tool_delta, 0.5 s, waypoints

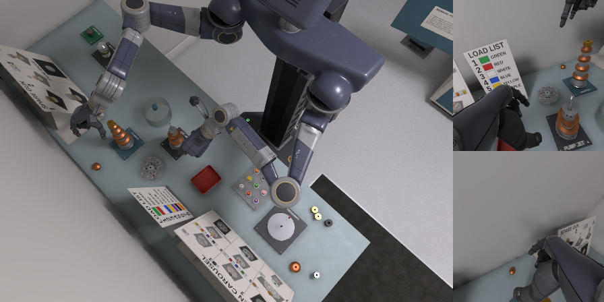R -452 1025 417, -3 94 -35, -99 1 11, 48, tips 15 4 125, 15 89 126, 6 43 74, -10 41 66, -21 39 59. L -143 1133 423, -28 93 23, 63 0 77, 37, tips 15 -10 125, 15 -82 126, 7 -43 71, -10 -40 62, -22 -40 56. Base. Camera 1300, 0 94 33, 100 0 0

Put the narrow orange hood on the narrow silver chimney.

R500500500500500500501t500500500i500500500m500500500r500500500l501501499 L317476464516499456501t500500500i500500500m499499503r499500504l501500502 B500500500
